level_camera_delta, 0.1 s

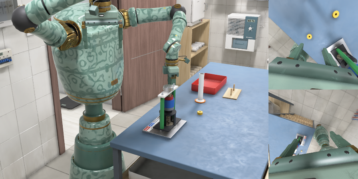R -115 282 1151, 0 100 0, -100 0 -3, 110. L 182 621 1598, 1 100 0, 12 -1 -99, 66. Base. Camera 753, -1 37 93, 100 2 0

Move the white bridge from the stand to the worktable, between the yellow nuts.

R500500500 L496441481500515500500 B500500500
